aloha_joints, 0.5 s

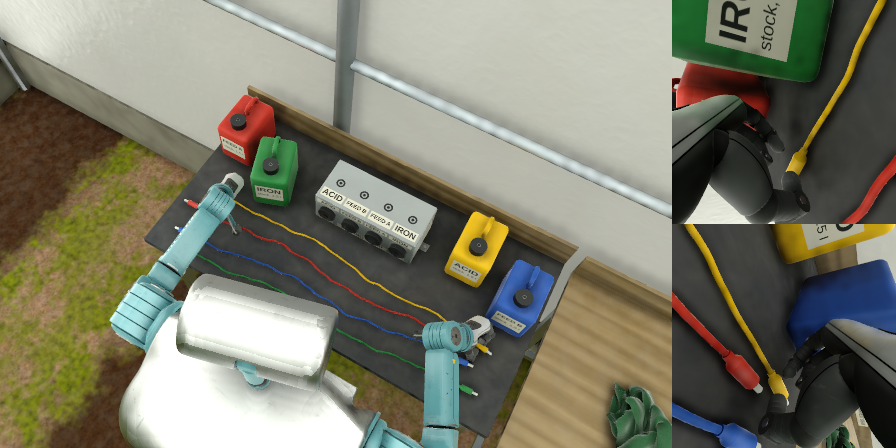R joints 13 21 -25 98 -20 -80 27, 461 -327 829, -9 -49 -86, 99 -17 -1, 12, tips 17 27 106, 18 65 107, 7 43 74. L joints 11 26 -2 88 -3 -58 -3, 493 466 835, 0 51 -86, -100 1 1, 14, tips 17 -26 106, 17 -68 108, 6 -43 74. Torso joints 379. Base. Camera -94 -188 2305, 40 21 -89, 50 -86 3
[0.198, 0.457, -0.031, 1.543, -0.044, -1.006, -0.046, 0.15, 0.017, -0.026, 0.106, 0.017, -0.068, 0.108, 0.006, -0.043, 0.074, 0.231, 0.368, -0.431, 1.703, -0.352, -1.399, 0.463, 0.12, 0.017, 0.027, 0.106, 0.018, 0.065, 0.107, 0.007, 0.043, 0.074, 0.379, 0.000, 0.000, 0.000]

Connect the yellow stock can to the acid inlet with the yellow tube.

[0.199, 0.443, -0.038, 1.487, -0.065, -0.950, -0.034, 0.15, 0.017, -0.026, 0.106, 0.017, -0.068, 0.107, 0.006, -0.043, 0.075, 0.237, 0.356, -0.436, 1.652, -0.368, -1.362, 0.485, 0.14, 0.017, 0.026, 0.106, 0.017, 0.067, 0.108, 0.006, 0.044, 0.075, 0.379, 0.000, 0.000, 0.000]
